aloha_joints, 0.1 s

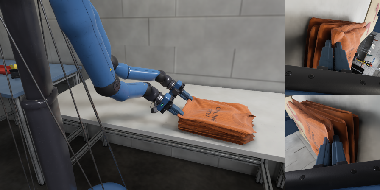R joints -52 16 57 -59 -67 13, 514 51 84, 76 -31 -57, -48 32 -82, 7. L joints 12 10 66 53 -41 -164, 628 210 85, 72 -39 -57, 48 -32 82, 8. Torso joints 816. Base. Camera 184 -840 599, 14 91 -40, 99 -16 -3
[0.206, 0.167, 1.152, 0.923, -0.723, -2.860, 0.08, -0.905, 0.273, 0.997, -1.032, -1.172, 0.225, 0.08, 0.816, 0.000, 0.000, 0.000]

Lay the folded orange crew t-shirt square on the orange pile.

[0.203, 0.166, 1.161, 0.913, -0.726, -2.846, 0.17, -0.901, 0.268, 1.013, -1.028, -1.174, 0.212, 0.34, 0.816, 0.000, 0.000, 0.000]
